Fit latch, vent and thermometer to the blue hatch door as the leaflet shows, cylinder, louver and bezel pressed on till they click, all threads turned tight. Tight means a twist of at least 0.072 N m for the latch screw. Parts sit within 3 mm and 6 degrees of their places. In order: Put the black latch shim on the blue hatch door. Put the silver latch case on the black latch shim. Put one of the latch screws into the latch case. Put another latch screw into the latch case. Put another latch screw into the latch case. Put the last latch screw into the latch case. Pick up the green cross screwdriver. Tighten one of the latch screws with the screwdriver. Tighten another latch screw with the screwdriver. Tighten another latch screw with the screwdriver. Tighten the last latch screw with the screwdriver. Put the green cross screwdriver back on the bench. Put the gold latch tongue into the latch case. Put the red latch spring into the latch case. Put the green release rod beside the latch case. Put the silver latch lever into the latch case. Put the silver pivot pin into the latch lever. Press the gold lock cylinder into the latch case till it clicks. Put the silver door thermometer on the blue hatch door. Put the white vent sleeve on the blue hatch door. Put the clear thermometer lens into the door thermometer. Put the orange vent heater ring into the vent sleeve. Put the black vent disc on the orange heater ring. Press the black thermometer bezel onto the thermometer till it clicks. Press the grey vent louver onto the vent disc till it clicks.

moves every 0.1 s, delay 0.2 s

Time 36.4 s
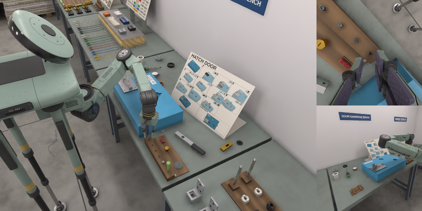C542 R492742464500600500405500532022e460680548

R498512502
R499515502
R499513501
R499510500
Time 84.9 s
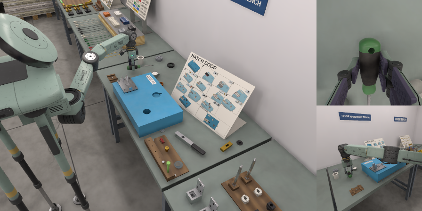C542 R452748631500600500472500596032e396691556

B455500500
B466500500
B481500500
hold
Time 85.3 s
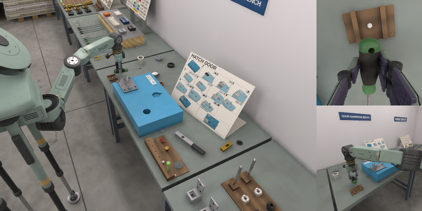C542 R431747620501600500472500596032e377691546

hold
hold
hold
hold
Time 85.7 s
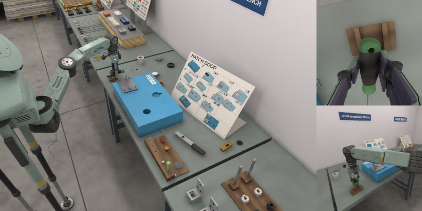C542 R429748619500600500472500596032e376691546

hold
hold
hold
R500491500
R501480499
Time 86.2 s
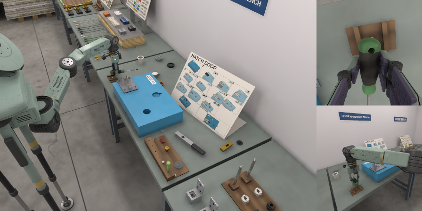C542 R429747619500600500472500596032e376691546

R503466494
R506457489500502500500
R508461486500511501500
R508472485499521502500
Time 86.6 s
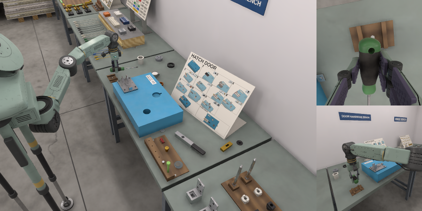C542 R430737617501600500472500596032e377685544

R509481485499527502500
R509485484500531502500
R509487483500532502500
R510489482500532502500
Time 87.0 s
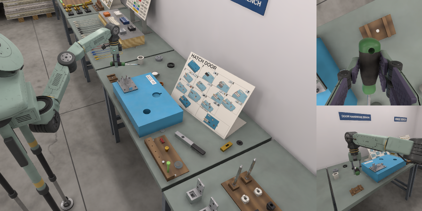C542 R434725611498600500506500600032e377679542

R511491481501532502500
R511491480501532501500
R512491478501532501500
R513491478501533502500
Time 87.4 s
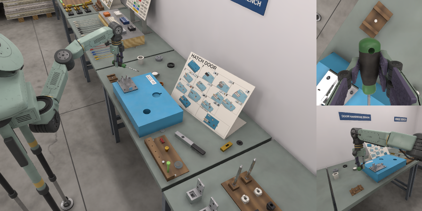C542 R438720602495600503553500585032e374675541

R513491478501533502500
R513492478501532501500
R513492478501532501500
R513491478502533500500
